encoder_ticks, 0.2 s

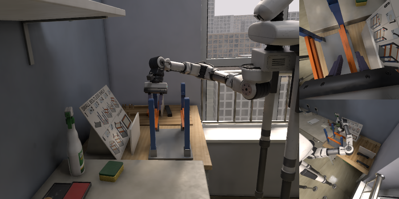R joints 58 94 -74 107 -68 83 -37, 719 52 197, 5 42 -91, 100 -4 4, 39. Torso joints 673. Base. Camera 596 1189 579, 12 -95 -28, -99 -11 -5
2711,3114,1207,3266,1269,2990,1630,39,673,0,0,2048

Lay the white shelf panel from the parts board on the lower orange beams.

2727,3142,1243,3295,1245,2965,1740,28,674,0,0,2048
